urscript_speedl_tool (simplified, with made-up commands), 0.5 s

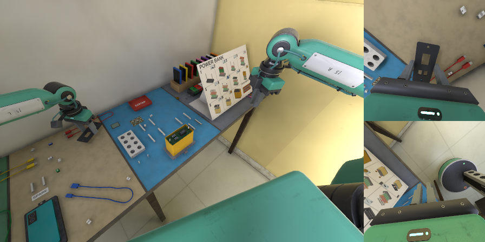R 285 345 425, 0 100 0, 20 0 -98, 11. L -433 502 412, 0 100 1, -98 0 20, 53. Base. Camera 558, 0 73 68, 100 0 0

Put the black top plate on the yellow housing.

right: speedl(in_tool([0.000, 0.000, 0.000, 0.00, 0.00, 0.00]), a=5)
right: rq_move(229)
left: speedl(in_tool([-0.008, -0.073, -0.055, 0.00, 0.00, 0.65]), a=5)
left: rq_move(142)
set_base([0.000, 0.000, 0.000])
